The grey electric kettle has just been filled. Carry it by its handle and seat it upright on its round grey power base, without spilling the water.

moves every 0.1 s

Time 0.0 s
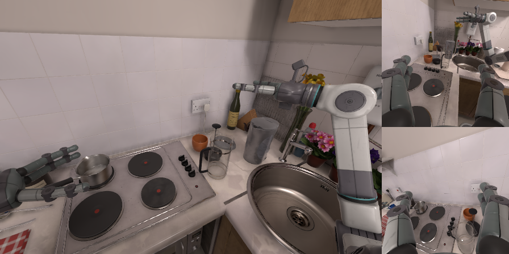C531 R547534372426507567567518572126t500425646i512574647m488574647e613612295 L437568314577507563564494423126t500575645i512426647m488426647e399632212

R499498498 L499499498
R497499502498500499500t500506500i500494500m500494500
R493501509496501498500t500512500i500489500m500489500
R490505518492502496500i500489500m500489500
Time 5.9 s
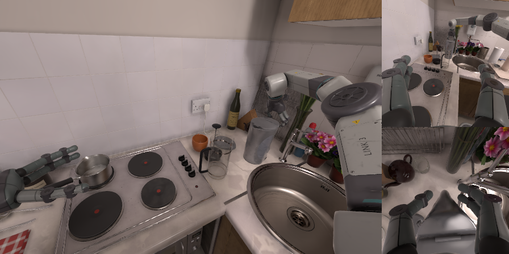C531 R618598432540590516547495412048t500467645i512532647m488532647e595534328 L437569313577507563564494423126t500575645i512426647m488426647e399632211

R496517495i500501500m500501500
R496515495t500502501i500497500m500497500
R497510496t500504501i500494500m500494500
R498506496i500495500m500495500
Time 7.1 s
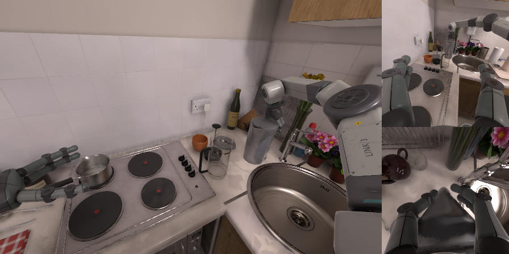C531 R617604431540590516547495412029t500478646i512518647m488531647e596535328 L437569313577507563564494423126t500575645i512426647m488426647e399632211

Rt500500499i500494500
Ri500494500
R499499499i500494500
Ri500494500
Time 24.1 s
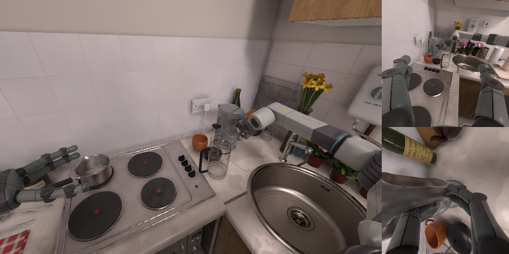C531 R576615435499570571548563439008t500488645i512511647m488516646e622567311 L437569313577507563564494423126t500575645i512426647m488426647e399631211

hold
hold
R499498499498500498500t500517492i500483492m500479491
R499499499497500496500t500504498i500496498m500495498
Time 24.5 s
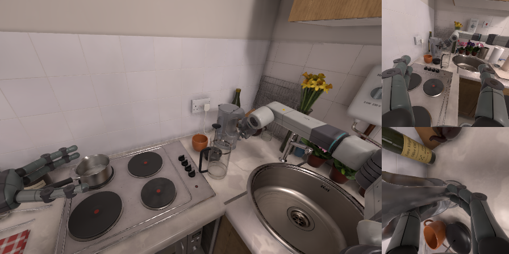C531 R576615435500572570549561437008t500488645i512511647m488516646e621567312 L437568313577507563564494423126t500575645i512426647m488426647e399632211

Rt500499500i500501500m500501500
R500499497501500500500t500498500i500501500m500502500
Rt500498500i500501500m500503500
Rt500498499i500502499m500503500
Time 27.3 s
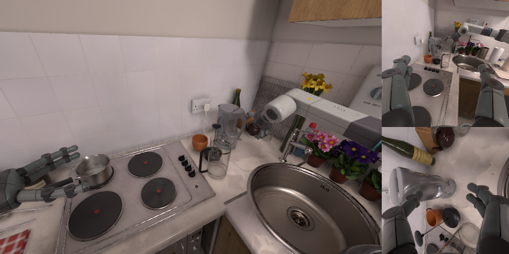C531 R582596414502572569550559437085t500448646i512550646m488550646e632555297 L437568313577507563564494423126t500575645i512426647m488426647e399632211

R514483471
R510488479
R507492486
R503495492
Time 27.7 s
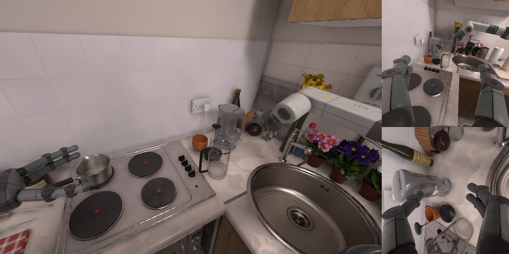C531 R586592407501572569550559437084t500449646i512550646m488550646e636549288 L437569314577507563564494423126t500575645i512426647m488426647e399632212

hold
hold
hold
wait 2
R500499499
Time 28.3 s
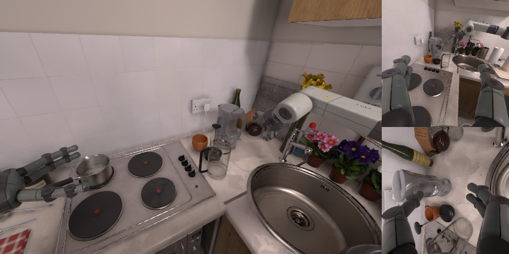C531 R586592407501572569550559437084t500449646i512550646m488550646e636549287 L437568313577507563564494423126t500575645i512426647m488426647e399632212

hold
hold
R500498498
hold
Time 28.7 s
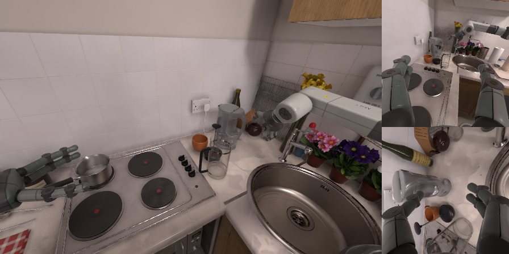C531 R586592407501572569550559437084t500449646i512550646m488550646e636549287 L437568313577507563564494423126t500575645i512426647m488426647e399631212

hold
hold
hold
hold
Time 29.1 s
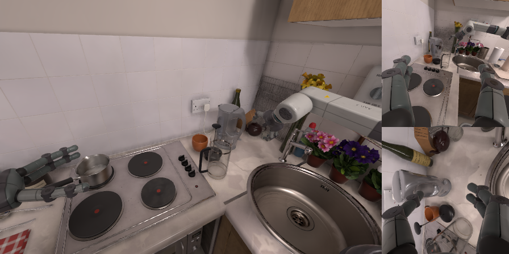C531 R586592407501572569550559437084t500449646i512550646m488550646e636549287 L437568313577507563564494423126t500575645i512426647m488426647e399632212

hold
hold
hold
hold
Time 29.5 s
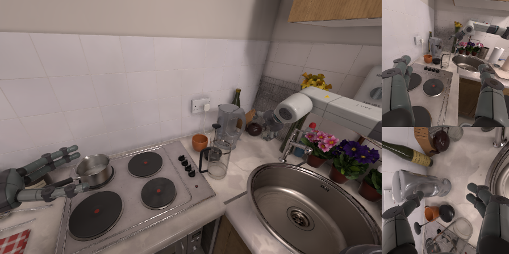C531 R586592407501572569550559437084t500449646i512550646m488550646e636549287 L437568313577507563564494423126t500575645i512426647m488426647e399632212

done
